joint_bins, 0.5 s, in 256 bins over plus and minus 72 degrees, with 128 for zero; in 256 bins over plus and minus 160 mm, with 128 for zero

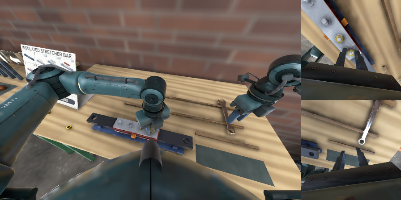R joints 83 82 -76 129 -86 96 -148, 330 -330 127, 0 0 -100, 26 -97 0, 34. L joints 85 15 -90 116 85 -92 128, 314 -8 78, 0 1 -100, 44 -90 0, 28. Torso joints 381. Base. Head 0 46. Camera 110 0 460, 70 0 -72, 0 -100 0

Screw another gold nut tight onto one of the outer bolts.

128 128 128 128 128 128 128 79 128 129 128 129 128 129 132 0 128 128 128 128 128 128
